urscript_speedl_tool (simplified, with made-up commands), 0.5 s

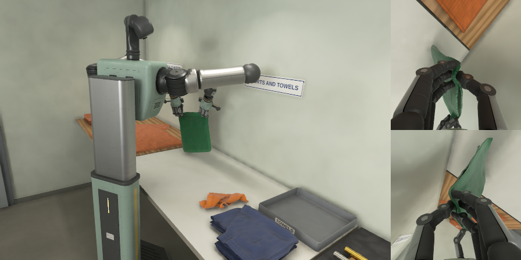R 79 398 1657, -9 79 61, -43 52 -74, 3, tips 0 -10 145, 23 2 145, 0 11 148, -23 -4 144. L -81 420 1721, 29 87 39, 28 -47 84, 3, tips 0 8 143, 23 -7 145, 0 -13 146, -23 -6 145. Base. Camera 722, 1 30 95, 100 -5 0

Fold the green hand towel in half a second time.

right: speedl(in_tool([0.000, 0.007, 0.024, 0.04, -0.05, 0.10]), a=5)
right: rq_move(255)
right: set_thumb([0.000, 0.000, 0.000])
right: set_index([0.000, 0.000, 0.000])
right: set_middle([0.000, 0.000, 0.000])
right: set_ring([0.000, 0.000, 0.000])
left: speedl(in_tool([0.008, 0.014, -0.015, -0.18, 0.23, 0.07]), a=5)
left: rq_move(255)
left: set_thumb([0.000, 0.000, 0.000])
left: set_index([0.000, 0.000, 0.000])
left: set_middle([0.000, 0.000, 0.000])
left: set_ring([0.000, 0.000, 0.000])
set_base([0.000, 0.000, 0.000])
